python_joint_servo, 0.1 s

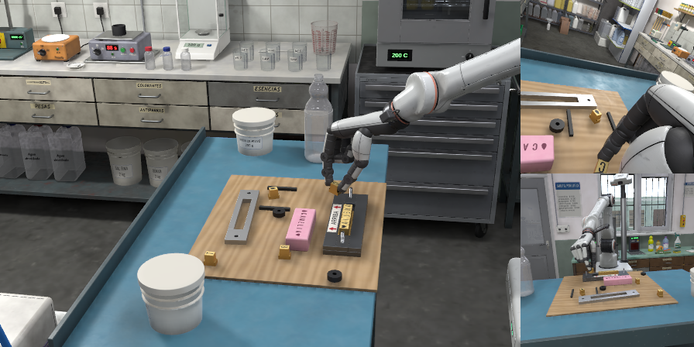R joints 21 -11 131 24 17 -17, 570 -126 82, 25 17 -95, 87 -48 14, 5, tips 22 47 177, 23 83 178, 10 64 89, -15 61 79, -31 59 72. Torso joints 436. Base. Camera 359 1329 795, 23 -87 -43, -97 -24 -4
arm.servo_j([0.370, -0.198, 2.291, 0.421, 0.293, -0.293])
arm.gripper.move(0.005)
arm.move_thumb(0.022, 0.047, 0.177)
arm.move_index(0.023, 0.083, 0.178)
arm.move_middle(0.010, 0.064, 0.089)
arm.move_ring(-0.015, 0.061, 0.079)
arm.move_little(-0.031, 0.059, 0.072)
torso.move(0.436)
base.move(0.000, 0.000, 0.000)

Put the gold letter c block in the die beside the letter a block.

arm.servo_j([0.409, -0.207, 2.300, 0.641, 0.362, -0.607])
arm.gripper.move(0.000)
arm.move_thumb(0.023, 0.058, 0.174)
arm.move_index(0.024, 0.073, 0.175)
arm.move_middle(0.009, 0.063, 0.090)
arm.move_little(-0.030, 0.059, 0.073)
